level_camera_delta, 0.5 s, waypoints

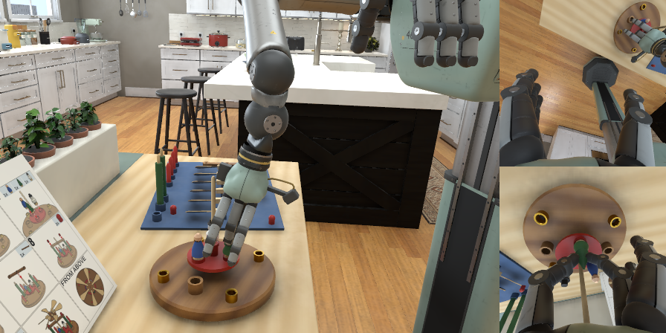R -21 382 674, -24 97 -4, -21 -9 -97, 7, tips 0 -14 143, 23 78 145, 0 11 145, -23 77 145. L 154 15 436, 0 100 0, -27 0 96, 126, tips 0 76 145, 23 -74 147, 0 -74 147, -23 -74 147. Base. Camera 493, 1 34 94, 100 -3 0

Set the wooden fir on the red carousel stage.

R501502500501500501503t500498500i500500500m500501500r500501500 L500500500500500500500 B500500500
